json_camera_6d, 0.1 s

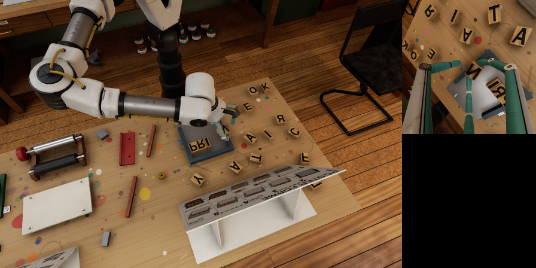R 95 -23 933, 34 34 88, -75 66 4, 47, tips 0 -30 200, 26 15 199, -26 15 199. Base. Camera 839, -3 -54 -84
{"arm": {"position": [0.095, -0.023, 0.933], "rotation": [0.567, 0.670, -0.479, -0.750, 0.661, 0.036], "gripper": 0.047, "thumb": [0.000, -0.030, 0.200], "index": [0.026, 0.015, 0.199], "middle": [-0.026, 0.015, 0.199]}, "base": [0.000, 0.000, 0.000]}

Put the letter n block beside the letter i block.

{"arm": {"position": [0.064, -0.001, 0.925], "rotation": [0.359, 0.773, -0.522, -0.835, 0.516, 0.189], "gripper": 0.032, "thumb": [0.000, -0.030, 0.200], "index": [0.021, 0.014, 0.198], "middle": [-0.021, 0.014, 0.199]}, "base": [0.000, 0.000, 0.000]}
